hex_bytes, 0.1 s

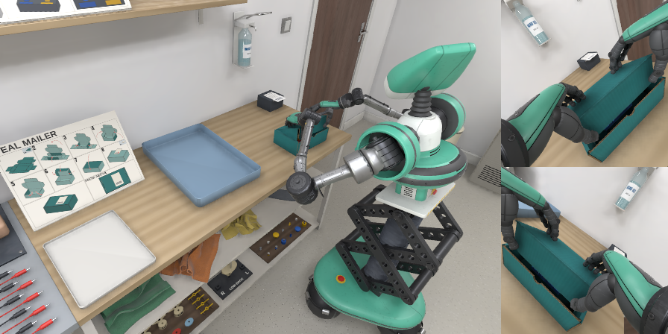R 379 751 1391, -32 95 -3, -83 -26 49, 73, tips 15 4 125, 21 93 126, 4 92 125, -12 89 122, -28 90 109. L 268 751 1288, 8 95 30, 39 25 -89, 74, tips 15 -5 126, 21 -93 126, 4 -95 126, -12 -91 121, -27 -92 108. Base. Camera 1643, 3 61 79, 100 -5 0

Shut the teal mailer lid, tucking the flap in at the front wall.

7FD7FF80A81880B80665D8008008008008008008008008008007F08008008008007FB7FD80E80080080041A8027F1800800800800800812800800800800800800800800800800
